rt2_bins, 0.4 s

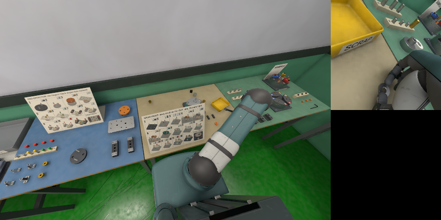R 431 -533 -4, 0 0 -100, 55 -83 0, 9, tips 18 29 107, 18 63 108, 6 43 68. Base. Camera 12 158 818, 59 -12 -80, -20 -98 0

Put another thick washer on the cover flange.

0 132 133 145 128 128 130 255 128 128 128 128 128 128 128 128 126 128 128 128
